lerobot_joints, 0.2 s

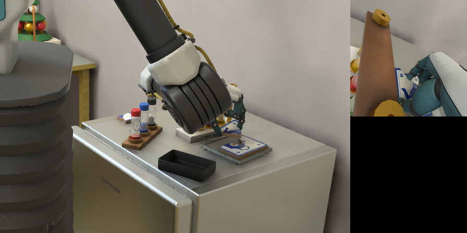R joints -18 34 108 -17 -93 99, 277 -516 780, -1 -21 -98, 4 -98 21, 23, tips 15 20 124, 15 72 125, 6 45 63, -10 43 56, -22 42 51. Torso joints 338. Base. Camera -928 -201 1251, 93 -14 -34, -13 -99 5
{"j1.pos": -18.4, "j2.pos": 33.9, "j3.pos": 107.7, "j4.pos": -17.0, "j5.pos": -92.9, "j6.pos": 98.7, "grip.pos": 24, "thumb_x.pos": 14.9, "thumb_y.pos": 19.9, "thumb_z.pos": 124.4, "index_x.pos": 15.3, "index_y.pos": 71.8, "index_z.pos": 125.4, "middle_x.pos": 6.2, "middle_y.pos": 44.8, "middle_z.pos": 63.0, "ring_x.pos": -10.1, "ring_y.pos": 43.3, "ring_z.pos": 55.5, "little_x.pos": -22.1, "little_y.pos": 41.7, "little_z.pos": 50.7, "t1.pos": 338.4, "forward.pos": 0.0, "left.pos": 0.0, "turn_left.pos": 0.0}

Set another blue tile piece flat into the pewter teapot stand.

{"j1.pos": -18.3, "j2.pos": 34.0, "j3.pos": 107.6, "j4.pos": -16.8, "j5.pos": -92.7, "j6.pos": 98.3, "grip.pos": 8, "thumb_x.pos": 15.4, "thumb_y.pos": 32.0, "thumb_z.pos": 122.4, "index_x.pos": 16.6, "index_y.pos": 59.8, "index_z.pos": 123.1, "middle_x.pos": 6.2, "middle_y.pos": 44.8, "middle_z.pos": 62.9, "ring_x.pos": -10.4, "ring_y.pos": 42.7, "ring_z.pos": 55.6, "little_x.pos": -21.5, "little_y.pos": 41.3, "little_z.pos": 51.2, "t1.pos": 338.4, "forward.pos": 0.0, "left.pos": 0.0, "turn_left.pos": 0.0}
